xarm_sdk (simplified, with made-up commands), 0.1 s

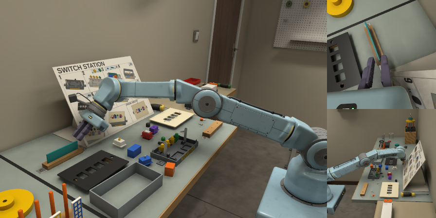R 748 431 64, 19 70 -68, 98 -20 7, 16. Camera 125 903 437, 49 -80 -34, -84 -54 5
arm.set_servo_cartesian([747.8, 430.8, 64.0, 174.3, -46.6, 82.8])
arm.set_gripper_position(187)

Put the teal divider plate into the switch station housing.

arm.set_servo_cartesian([749.1, 433.0, 63.5, 173.8, -46.9, 83.2])
